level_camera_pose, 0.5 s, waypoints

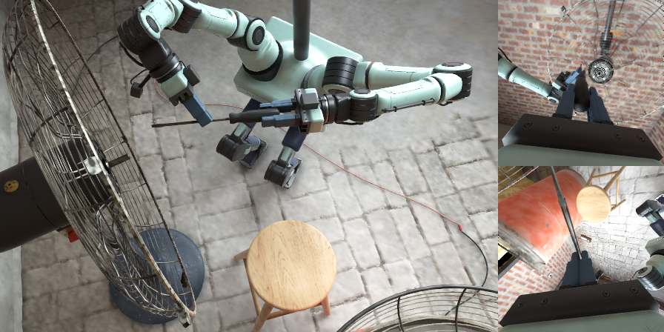R -96 792 479, 53 72 -44, -11 57 81, 5. L 43 799 492, -99 -1 -12, 12 -9 -99, 26. Camera 1775, 0 91 42, 100 -1 0
R476698370553572456489557581005 L511700373401499488512491401026

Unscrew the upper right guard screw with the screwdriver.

R476698370553572456489557581050 L511700373401499487513491401000
